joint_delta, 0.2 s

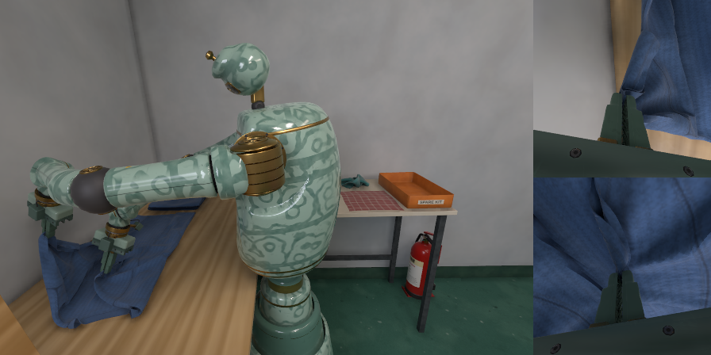R joints 74 4 -91 64 75 -68 3, 579 46 848, 35 22 -91, -93 15 -32, 4. L joints 91 10 -86 51 -131 76 -86, 700 72 1000, 44 -12 -89, -84 30 -46, 4. Torso joints 344. Base. Camera 34 728 1357, 2 -95 -31, -100 -1 -4

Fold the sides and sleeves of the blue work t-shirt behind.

R487497499481476532485502 L500500500501500500501501 B500500500
